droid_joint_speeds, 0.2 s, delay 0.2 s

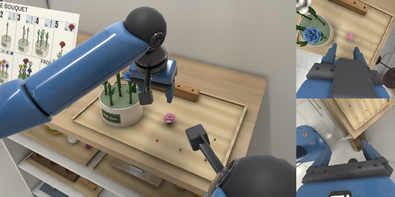R joints 8 -32 136 15 -79 104, 331 -196 985, 44 19 -88, 84 -42 34, 94. L joints -30 12 99 -15 -93 38, 530 24 994, 38 8 -92, 19 -98 -1, 55. Torso joints 804. Base. Camera 90 -211 1375, 67 40 -62, 51 -86 -1

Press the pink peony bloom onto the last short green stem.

[0.01, 0.00, 0.00, 0.00, 0.00, -0.01, 0.00, 0.13, 0.09, -0.60, 0.22, 0.59, -0.56, 0.37, 0.000, 0.000, 0.000, 0.00]
